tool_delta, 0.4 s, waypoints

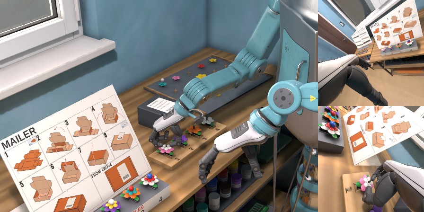R -13 930 1385, 0 100 0, -100 0 3, 10, tips 17 28 107, 18 63 108, 6 44 67. L 131 677 895, 0 100 -1, 100 0 1, 96, tips 15 12 123, 21 -106 124, 4 -106 125. Base. Camera 971, -2 49 87, 100 4 0

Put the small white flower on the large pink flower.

R500500499500500500502t500499500i500502500m500500500 L499499500500501500500 B500500500
